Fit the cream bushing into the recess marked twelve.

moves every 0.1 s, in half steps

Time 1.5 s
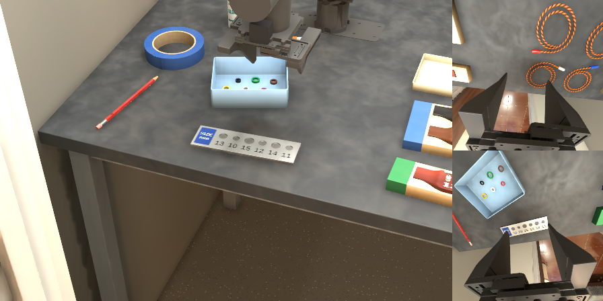C541 R512665488500600500593500463075 L650666432500600500593500463075

R500500500500500500460
R496508507496500502460
R490518518490500502460
R481538539486500504472
R469560560483500504500
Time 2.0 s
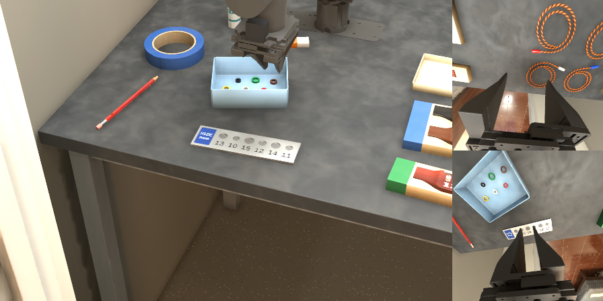C541 R509670493498600494593499462021 L650666432500600500593500463075

R463574573482500506500
R462576578482500506500
R466568573483500504500
R470556561483500504500
R479542545487500503500
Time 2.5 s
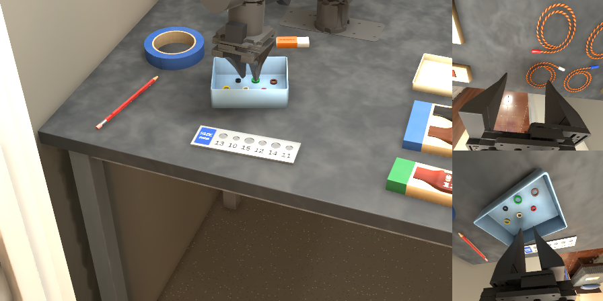C541 R501686509494598480593498462021 L650666432500600500593500463075

R486530533493500502500
R492516519
hold
hold
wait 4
R500508497498498499500
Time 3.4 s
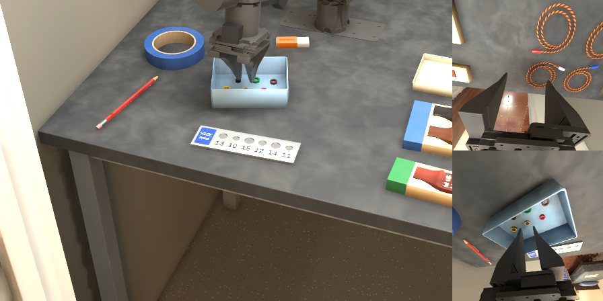C541 R500689512493597478593498462021 L650666432500600500593500463075

R498516496
R498520496500500497500
R498518496500500497500
R497516497
R497510497
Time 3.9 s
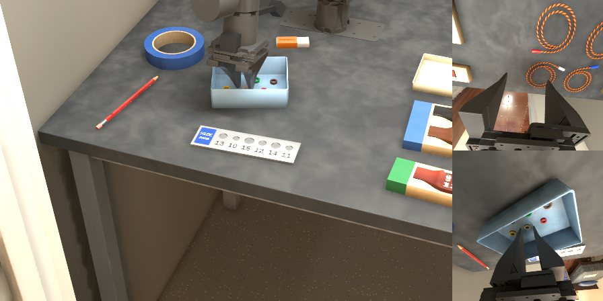C541 R499693511495597478593497462021 L650666432500600500593500463075

R498506499
hold
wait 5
R500502500498500499488
hold
hold
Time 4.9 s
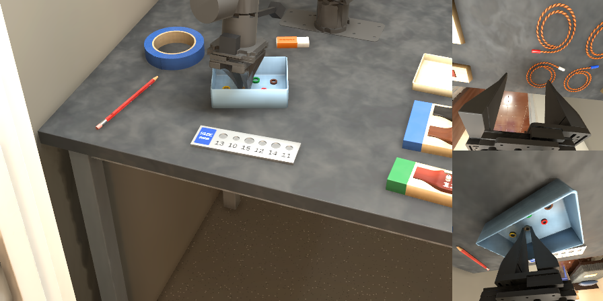C541 R499693511495597477592496462011 L650666432500600500593500463075

hold
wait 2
R501490496
R500476490
R501454483503500500500
R504438473504500498500
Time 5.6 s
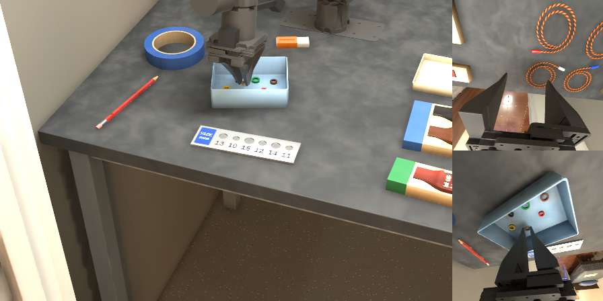C541 R499688509495597478593496462011 L650666432500600500593500463075

R511438446509500495500
R517452423516500493500
R519478402520500491500
R521502396522500492500
R519528404520498491500
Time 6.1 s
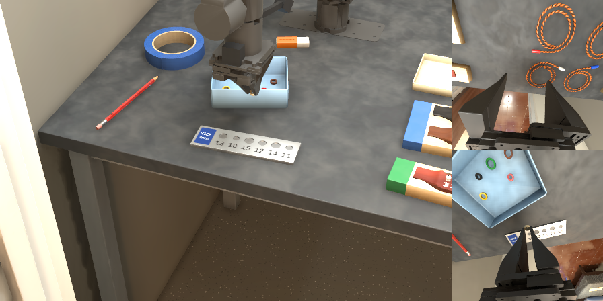C541 R503681489501600491592496462011 L650666432500600500593500463075

R517542420520498491500
R513544438519500492500
R510536451515500494500
R506528464
R503520477
